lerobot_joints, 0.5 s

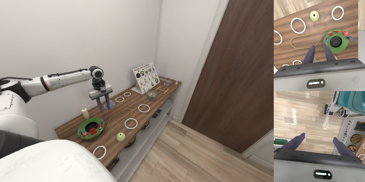R joints 152 69 -115 122 -54 108 -126, 295 -304 376, 0 0 -100, 0 100 0, 128. L joints 111 93 -111 103 89 -90 93, 353 518 159, 0 0 -100, -99 13 0, 39. Torso joints 399. Base. Head 40 32. Camera 138 58 590, 65 55 -53, 64 -77 0
{"right_j1.pos": 152.3, "right_j2.pos": 69.0, "right_j3.pos": -114.7, "right_j4.pos": 122.1, "right_j5.pos": -53.6, "right_j6.pos": 107.5, "right_j7.pos": -125.8, "right_grip.pos": 100, "left_j1.pos": 111.2, "left_j2.pos": 93.2, "left_j3.pos": -111.3, "left_j4.pos": 103.1, "left_j5.pos": 88.9, "left_j6.pos": -90.1, "left_j7.pos": 92.5, "left_grip.pos": 30, "t1.pos": 398.8, "forward.pos": 0.0, "left.pos": 0.0, "turn_left.pos": 0.0, "pan.pos": 40.0, "tilt.pos": 32.0}

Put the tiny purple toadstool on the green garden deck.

{"right_j1.pos": 152.2, "right_j2.pos": 68.9, "right_j3.pos": -114.8, "right_j4.pos": 122.0, "right_j5.pos": -53.7, "right_j6.pos": 107.5, "right_j7.pos": -125.9, "right_grip.pos": 100, "left_j1.pos": 111.2, "left_j2.pos": 93.1, "left_j3.pos": -111.3, "left_j4.pos": 103.1, "left_j5.pos": 88.9, "left_j6.pos": -90.0, "left_j7.pos": 92.5, "left_grip.pos": 30, "t1.pos": 398.8, "forward.pos": 61.9, "left.pos": 0.0, "turn_left.pos": 0.1, "pan.pos": 39.9, "tilt.pos": 32.1}
